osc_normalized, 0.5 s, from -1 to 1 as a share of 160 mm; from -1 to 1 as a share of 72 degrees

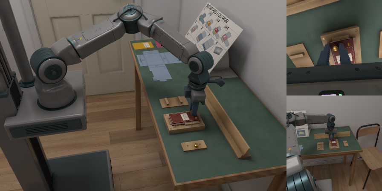R 607 -176 50, 0 0 -100, -17 -98 0, 21. Base. Camera 252 -886 715, 16 78 -61, 98 -20 0

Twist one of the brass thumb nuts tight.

[0.001, -0.006, 0.008, -0.005, -0.006, 0.812, 0.61, 0.000, 0.000, 0.000]
